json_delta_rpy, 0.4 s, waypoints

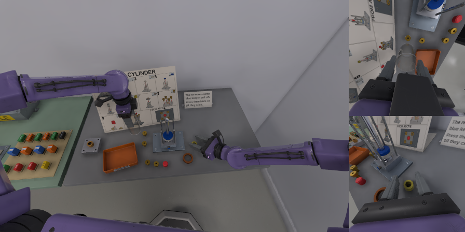R 481 -57 42, 50 74 -46, 83 -56 0, 44. L 503 245 156, 0 0 -100, -98 -19 0, 57. Base. Head 6 51. Camera 125 9 681, 62 6 -78, 10 -99 0

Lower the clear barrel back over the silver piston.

{"right": {"position": {"x": 0.2, "y": -0.4, "z": -0.2}}, "left": {"position": {"x": -8.5, "y": -110.5, "z": 134.9}, "rotation": {"roll": 0.0, "pitch": 0.2, "yaw": 0.0}, "grip": 0.50}, "base": {"forward": 0.1, "left": 0.0, "turn_left": 0.0}}
